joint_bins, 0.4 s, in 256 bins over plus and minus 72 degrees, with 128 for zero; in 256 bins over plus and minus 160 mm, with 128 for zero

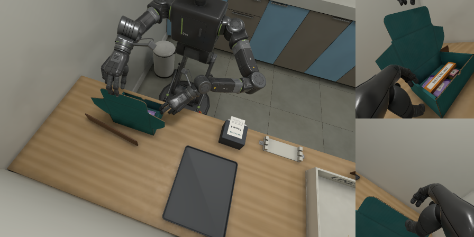R joints 93 7 -38 64 26 -83 26, 708 -83 1190, 37 3 -93, 93 8 37, 38, tips 15 20 124, 24 73 125, 6 74 125, -10 40 66, -22 39 60. L joints 73 41 -65 103 55 -47 46, 578 60 962, 16 -43 -89, -89 33 -32, 48, tips 14 -15 125, 24 -78 126, 6 -78 125, -10 -40 66, -21 -40 59. Torso joints 248. Base. Camera 1041 267 1772, -47 -14 -87, -39 92 7

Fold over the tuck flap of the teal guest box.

128 128 128 128 128 128 128 102 128 128 128 128 128 128 128 128 128 128 128 128 128 128 128 128 128 128 128 128 128 128 129 128 128 128 128 128 128 128 128 128 128 128 128 128 128 128 128 128 128 128
